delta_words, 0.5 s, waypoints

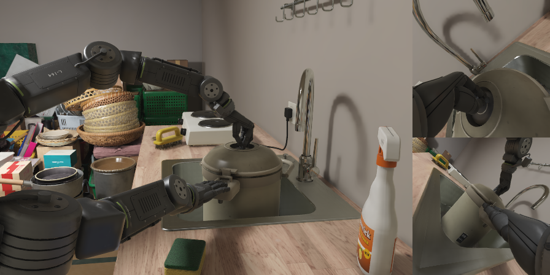R -8 393 787, 23 89 40, 44 -46 77, 25, tips 46 87 63, 22 121 81, 3 129 85, -15 122 81, -33 104 71. L 107 284 986, 1 100 0, -97 1 -23, 0, tips 12 -42 101, 20 -38 104, 3 -40 104, -10 -42 102, -23 -44 92. Camera 414, 0 25 97, 100 0 0

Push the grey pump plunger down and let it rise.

R down 6 near 1 tipnear 1 tipleft 1 close 15t500500500i500493507m500493507r500497503l500501500 L right 1 up 36 tipleft 1t496505501i502496501m500498501r500500500l500499500
